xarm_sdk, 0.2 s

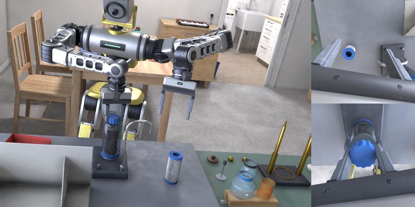R 399 106 205, 0 0 -100, 47 -88 0, 45. L 500 341 322, 34 0 -94, 1 -100 0, 85. Base. Camera 1534 371 796, -91 -9 -40, -16 98 14
right.set_servo_cartesian([398.7, 106.1, 205.5, -179.8, -0.1, 28.2])
right.set_gripper_position(350)
left.set_servo_cartesian([500.1, 340.9, 321.8, 179.8, -19.9, 0.4])
left.set_gripper_position(656)
base.move(0.0, 0.0, 0.0)

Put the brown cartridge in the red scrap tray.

right.set_servo_cartesian([398.7, 106.4, 208.3, -179.8, -0.1, 43.2])
right.set_gripper_position(275)
left.set_servo_cartesian([499.9, 340.8, 322.0, 179.8, -19.9, 0.4])
base.move(0.0, 0.1, 0.0)
